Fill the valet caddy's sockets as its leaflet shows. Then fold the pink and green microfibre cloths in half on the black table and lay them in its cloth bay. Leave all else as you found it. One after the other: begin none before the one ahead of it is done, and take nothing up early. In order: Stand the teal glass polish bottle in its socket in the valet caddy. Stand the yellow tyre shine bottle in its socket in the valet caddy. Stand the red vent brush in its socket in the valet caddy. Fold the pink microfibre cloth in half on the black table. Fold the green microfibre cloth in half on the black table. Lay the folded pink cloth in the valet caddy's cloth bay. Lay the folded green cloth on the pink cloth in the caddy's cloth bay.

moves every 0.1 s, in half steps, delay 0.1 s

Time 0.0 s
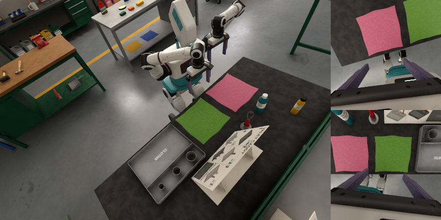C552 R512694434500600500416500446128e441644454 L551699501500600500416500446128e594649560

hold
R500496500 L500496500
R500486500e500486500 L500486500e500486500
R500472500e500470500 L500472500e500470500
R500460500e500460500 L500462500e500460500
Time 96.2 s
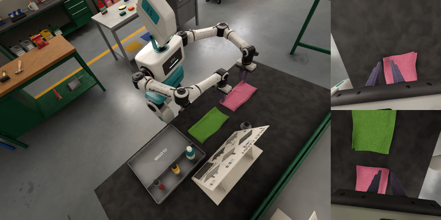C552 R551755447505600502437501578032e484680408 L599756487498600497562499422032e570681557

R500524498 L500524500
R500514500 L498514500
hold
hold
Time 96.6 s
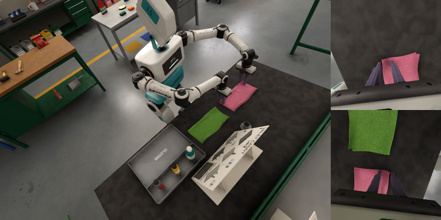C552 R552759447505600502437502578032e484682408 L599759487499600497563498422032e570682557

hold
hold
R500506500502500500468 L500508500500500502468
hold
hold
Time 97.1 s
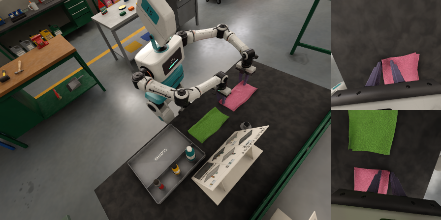C552 R552759447506600502437502578032e484682408 L599759487499600496563498422032e570682557

R500508500500500502500
hold
hold
L501516504
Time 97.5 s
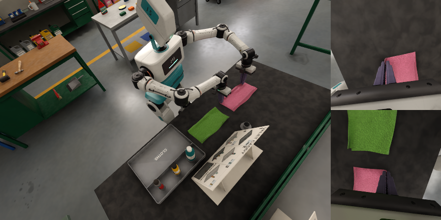C552 R551759448506600503437502578003e484682408 L599758486499600496563497422003e570682557

hold
R501508494
hold
L502518512504500501500
hold
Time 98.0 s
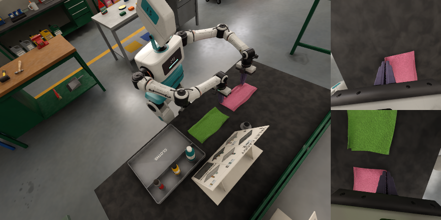C552 R551758448506600503437501578003e484682408 L599758485499600495562497422003e570682557

hold
R506486489 L507496505
R511460484 L512470500
R517432481 L516438489e506470478
R517408481 L516410479e507458472
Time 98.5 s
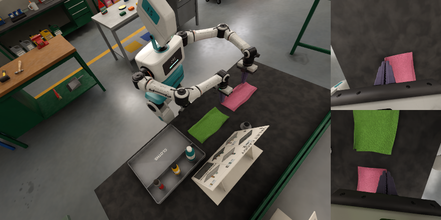C552 R554750445505600502437501578002e484677408 L601751484498600497563499422002e570679554

R514402477 L514402475
R513404471498498500500 L509406472500498500500
R510406466496496501500 L502408469500496500500
R502410459496494501500 L493412465500494500500
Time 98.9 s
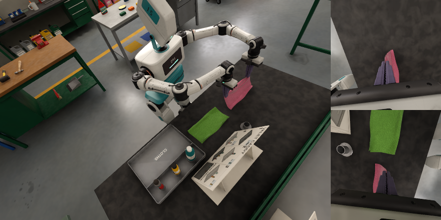C552 R556729439505600501436502577002e484666408 L603729478498600496564498423002e571670547

R492418447494490499500 L478422459500490500500
R481426434492488500500 L463432454500488502500
R471442424490484500500 L445448447500484502500
R464458415488482500500 L434464443498482502500
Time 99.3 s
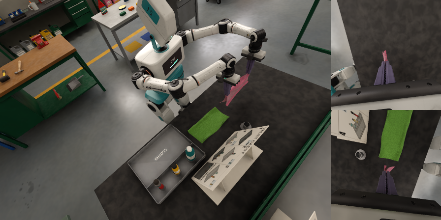C552 R554713427506600497431506572002e481659405 L597715470498600496570499428002e571665541

R459472410487480498500 L430478440498480502500
R458480408487478498500 L428484440498478502500
R460488410487480498500 L428492440498480502500
R464492417487482498500 L433496446496482503500
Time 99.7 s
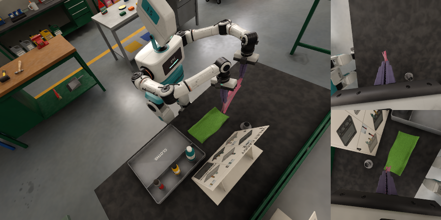C552 R545707407509599489420514559002e470655394 L581710457497600495580499440002e569662532

R474496436491486498500 L449498459498486502500
R482498459494490499500 L468500473498490502500
R492500479 L486500488
L496502499500498500500
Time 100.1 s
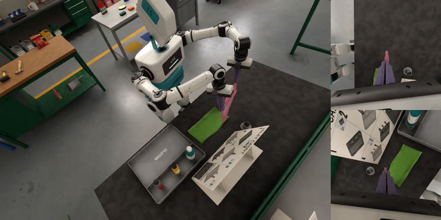C552 R539707395512598484415518550002e460655387 L571710448496600493585500448002e568661525

hold
hold
hold
hold
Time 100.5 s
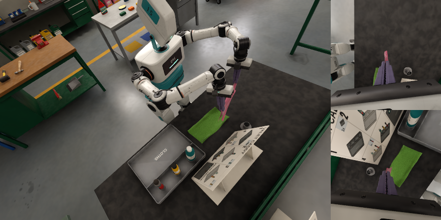C552 R539707395511598484415518550002e460655387 L571710448497600494585500448002e568661525

hold
hold
hold
hold
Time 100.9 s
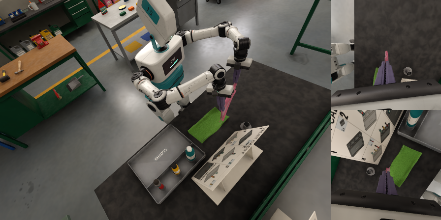C552 R539707395511598484415518550002e460655387 L571710448497600494585500448002e568661525

hold
hold
hold
hold
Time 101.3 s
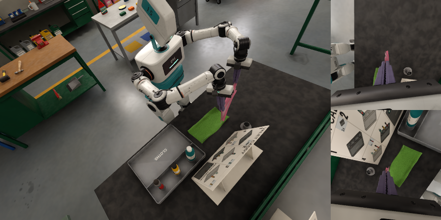C552 R539707395511598484415518550002e460655387 L571710448497600494585500448002e568661525

hold
hold
hold
hold
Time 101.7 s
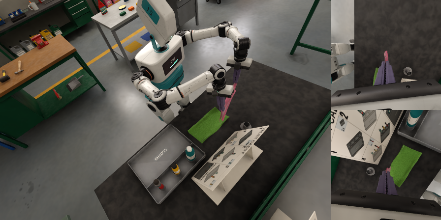C552 R539707395511598484415518550002e460655387 L571710448497600494585500448002e568661525

hold
hold
hold
B500500496
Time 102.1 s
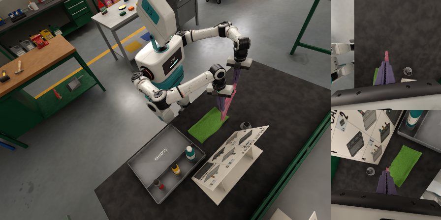C552 R539707395511598484415518550002e460655387 L571710448497600494585500448002e568661525

B500500487
B500500474
R497500496 L500500498 B500500461
B500500450
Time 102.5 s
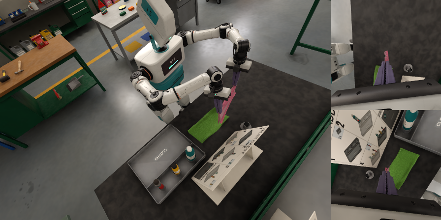C552 R531707388510598483419518556002e451655386 L567710439496600494581500442002e569661516

R498500498 L498500498 B500500441
B500500434
R498500498 B500500429
L500498498 B500500427
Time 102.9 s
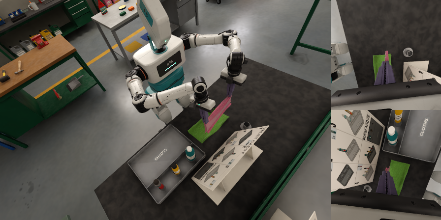C552 R509707375507598482430518569002e434655386 L553710419495600495570500429002e569661498

B500500427
B500500430
B500500435
B500500442
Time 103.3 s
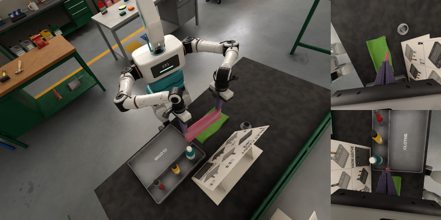C552 R479707364503598481447518583002e408655392 L532710397494600496553500415002e564661470

L502500502 B500500451
B500500462
R502500502 L502500502 B500500474
B500500487
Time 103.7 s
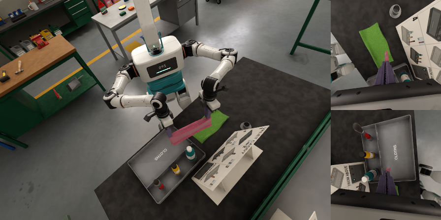C552 R458707361500598480460518590002e389655400 L515710386494600497540500408002e557661451

R502500502 L504500501
R502500500
hold
hold
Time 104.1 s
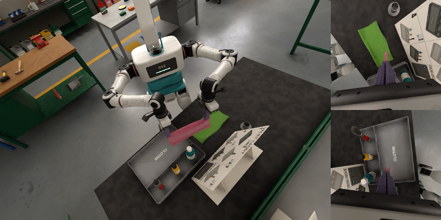C552 R458707361500598480460518590002e389655401 L515710386493600497539500408002e557661450

R500500500
hold
hold
hold
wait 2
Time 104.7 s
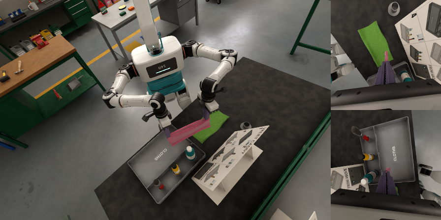C552 R458707361500598480460518590002e389655401 L515710386494600497539500408002e557661450

hold
hold
hold
R484500481500496500500 L480500490500496500500
R469502457500490500500 L457500476500490500500
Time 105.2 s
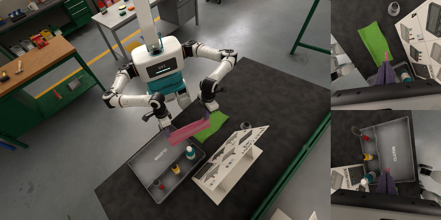C552 R458707361500598480460518590002e389655401 L515710386493600497540500408002e557661450

R453506436500486500500 L436500463500486500500
R445506423500482500500 L424498455498482500500
R442504419500480498500 L418498453496480501500
R442504417500480498500 L418500453496480501500
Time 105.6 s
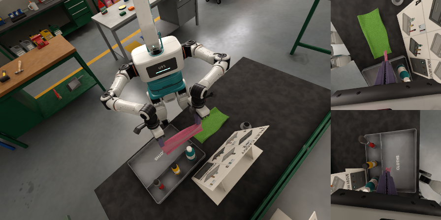C552 R445708344503598481448517584002e384658400 L497710376494600496552500415002e541659441

R444508419498480500500 L422504454498482500500
R449514424498482500500 L427508457498482500500
R457524435498484500500 L438520463498484500500
R466534451498488500500 L452532471498488500500
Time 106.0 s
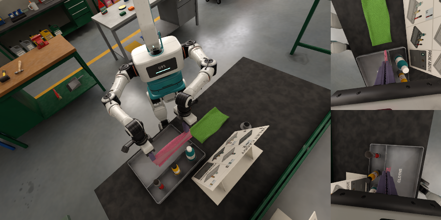C552 R433711328506598482437518576002e387660400 L481712367494600494563499422002e522659434

R479550475 L471550487
R488562500500498502500 L485562505498498500500
R481564520 L481564520
R471560532503500504500 L473558532
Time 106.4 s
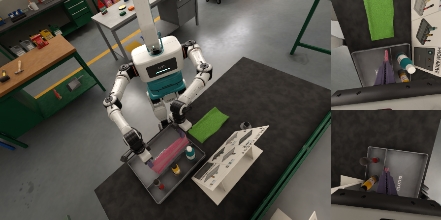C552 R430722326506598483435517574002e385665399 L476723366494600493565499424002e520664433

R465556539505500503500 L467552539
R465552543507500503500 L465550541
R467552541507500503500 L467552541
R468552537505500503500 L469552539
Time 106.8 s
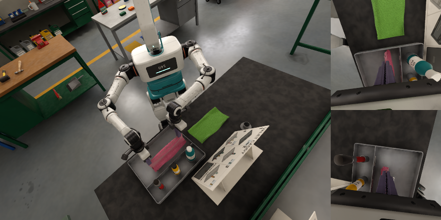C552 R422734334503599485435513575002e373670401 L469735375495600493565498424002e524670434

R470554534505500505500 L470554534
R472554534505500505500 L471552532
R473556532505500503500 L473554532502500502500
R475554529504500501500 L475554529
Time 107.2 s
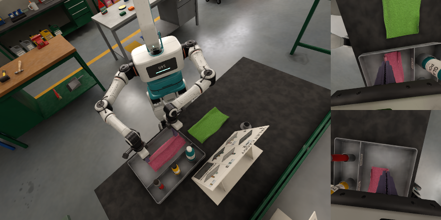C552 R416747342500599488434509575002e364675403 L463747382494600493565499424002e525676434

R478546525504500501500 L480544524
R485534517502500502500 L485532517
R491516508 L492518510
hold
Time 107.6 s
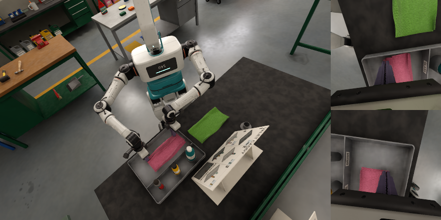C552 R412756347499600491435507575002e359679406 L458755387494600494565499424002e524681434

R500502500
hold
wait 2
L500500500500500500500
hold
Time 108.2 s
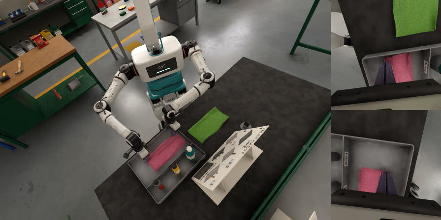C552 R412756347499600491435507575002e359679406 L458755387494600493565499424002e524681434

hold
hold
L500500500
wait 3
R500500500500500500520 L500500500500500500520
hold
hold
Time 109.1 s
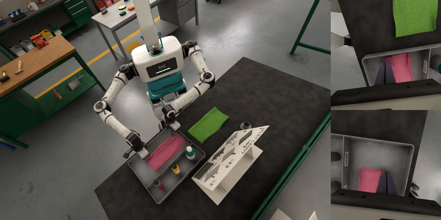C552 R412756347499600491435507575004e359679406 L459755387494600493565499424002e524681434

hold
R496500503 L496502503
R488500514 L487504515
R480494524 L480498524502500500500
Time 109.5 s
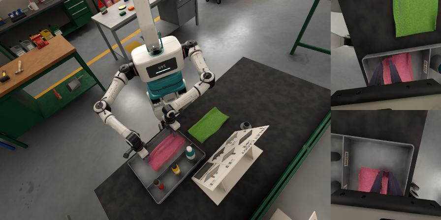C552 R411756347499600491435507575022e359679406 L458755387494600493565499424022e524681434

R483474519 L484476521
R492448510 L492448510
R499420504 L499420504
R507404503 L507404503
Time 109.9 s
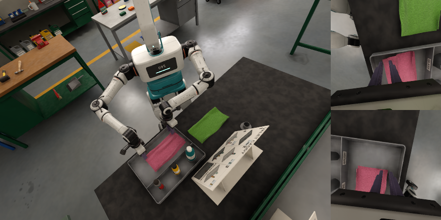C552 R408750351499600490435507575022e354677408 L455750391494600494565499424022e524678433

R525410514502500502500 L525410514
R548432526 L546432526
R571464541504500499500 L571464540502500498500
R585492551 L587492549
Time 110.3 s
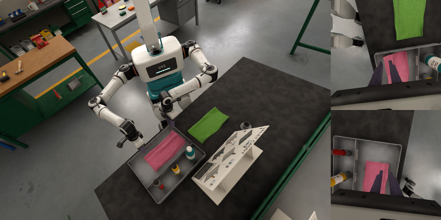C552 R416730355499600491435506575022e358669406 L462730395494600494565499424022e534668437

R590510554504500499500 L592510554
R592516556504500499500e551500480 L594518555504500497500
R592518556504502497500e555498481 L594520555
R590518556504502497500 L592520554504502497500
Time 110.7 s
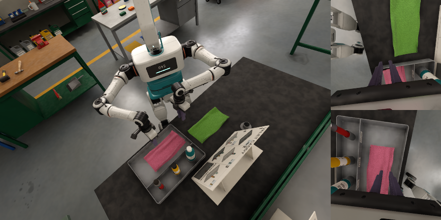C552 R433731365499600494435504576022e366670403 L480731406495600494565499424022e550669444

R590518556504500497500 L592520554504502497500
R592516554504500497500 L592518556504500497500
R592516554504500497500 L592518556504500497500
R590518556504500499500 L592518554504502497500
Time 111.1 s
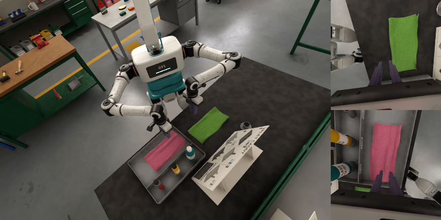C552 R456736379501600496435503576022e385671399 L503736419497600496565499424022e571673464

R590518556504500499500 L592518554
R590516554504500497500 L592518554504500497500
R585516551 L587516551
R576514547502502498500 L578514546501500496500e529496588
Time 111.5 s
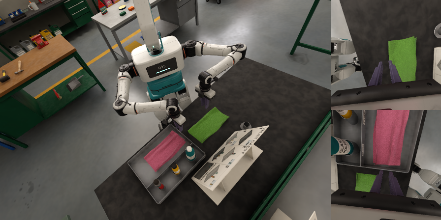C552 R476740391501600499435502576022e403674399 L524740431498600497564499423022e582675486

R560512537504502497500 L560510535
R541508525 L541506523502500498500
R520504510 L520504510
L507502503
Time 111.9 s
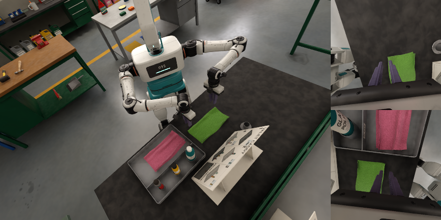C552 R488742399502600501436501577022e412675401 L536742438499600498564499423022e584674497

hold
hold
hold
R500516490500500500510 L500518488500502500510
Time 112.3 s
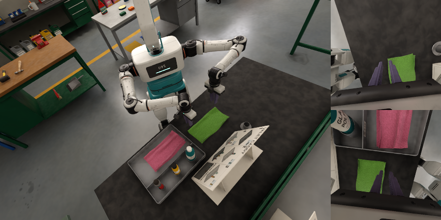C552 R488742399503600501436501577022e411675401 L536742438500600498564499423022e584674497

R503536481 L500536478
R503550475 L499548472
R501554475500500498500 L499552472
R501548482 L500548480498502500500
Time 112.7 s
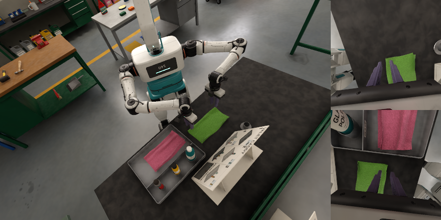C552 R489750394503600501436501577032e412680401 L536750433500600498563499423032e583678492

R500540488 L500540490
R499530496 L499532496
R500522500 L500526498
R500514500 L500514500
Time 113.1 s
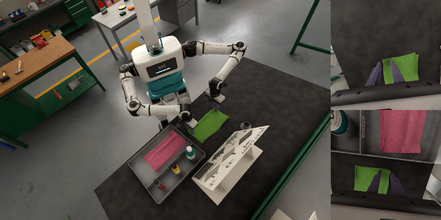C552 R489758392503600501436502577032e412683402 L536759431499600498563499422032e583680490

hold
hold
hold
hold
R500508500500500502468 L500508500502500502468
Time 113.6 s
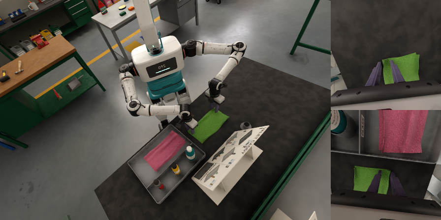C552 R489759392504600500436502577032e412683402 L536759431500600497563498422032e583680490

hold
hold
hold
hold
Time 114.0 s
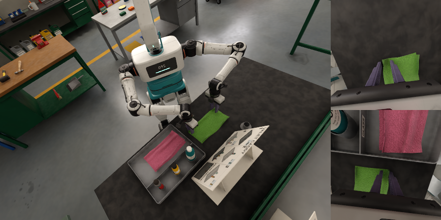C552 R489758392503600500436502577006e413683402 L536759431500600497563498422017e583680490

hold
hold
hold
hold
hold
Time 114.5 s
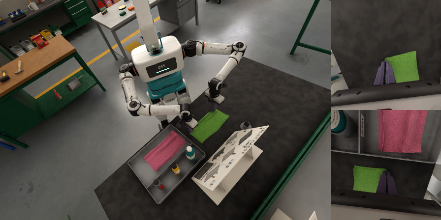C552 R489759393503600500436502577002e413683402 L535758430499600497562498422003e583680490

hold
hold
hold
R500508498
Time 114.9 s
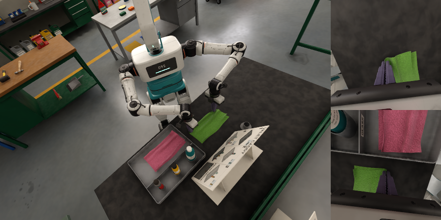C552 R489759393503600500436502577002e413683402 L535759431499600497562498422002e583681490

hold
R499504496 L509504502
R505484493 L512484498
R510460486 L515460491
R513430481 L517432484
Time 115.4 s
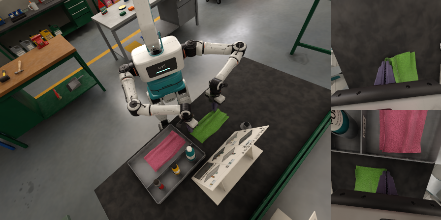C552 R490755391503600500436502577002e414681402 L537755430499600498563499422002e583679490

R514408479 L514410479e500464492
R511402473 L509402474
R504406467 L502404469
R493410461498500498500 L493410461500500500500
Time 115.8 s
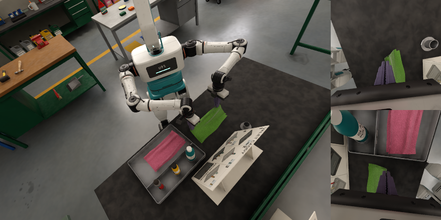C552 R492734385503600500436502577002e417671403 L539734424499600498563499422002e582672487

R479414453496500499500 L479416453
R463426444496500499500 L463426446498498500500
R450438438496500499500 L450440442
R439454436494500499500 L437454439
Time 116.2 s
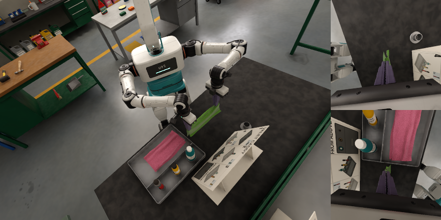C552 R484717373504600497436505577002e412662402 L531717412498600497563499423002e576665473

R430466434494500499500 L431466436498500500500e449474424
R426474433494498499500 L428476434496498501500e446474431
R426480431494498499500 L426482435
R427484428492500501500 L426486433496498501500
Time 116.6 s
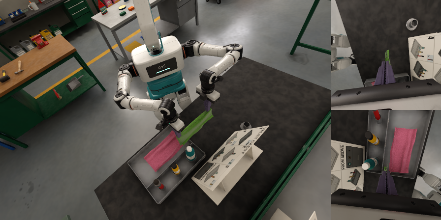C552 R468710359506600493436509576002e401659400 L515711398498600496564498423002e563660457

R425488429492500501500 L426490433
R425492429494500499500 L426494433496500501500
R425494429494500499500 L426496431496498501500
R425494429492498500500 L426496431496498503500
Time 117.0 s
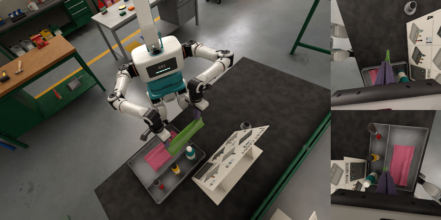C552 R452708343506599489436513575002e394659400 L498709383498600495565498424002e546658443

R426496431492498500500 L428498432
R428498434492500500500 L433500435496500501500
R435500439492500500500 L438500441494498499500
R450500450 L453502454
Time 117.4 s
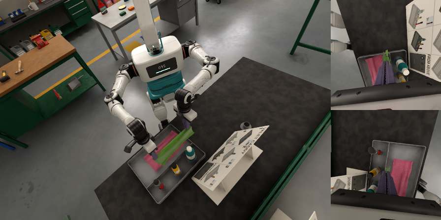C552 R436708329507598483435517574002e390659400 L482708369496600493565497424002e525657435

R465500466496500501500 L469502467
R483498483 L486502482
R495498493
R500500498498500500500
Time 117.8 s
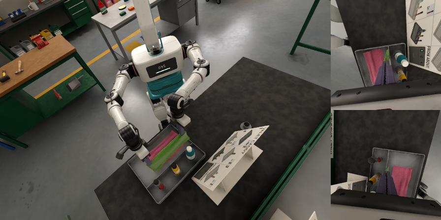C552 R431707324507598482435518574002e391659400 L477709365497600492566496425002e516657434

L506500499
hold
hold
L502502502500500500500
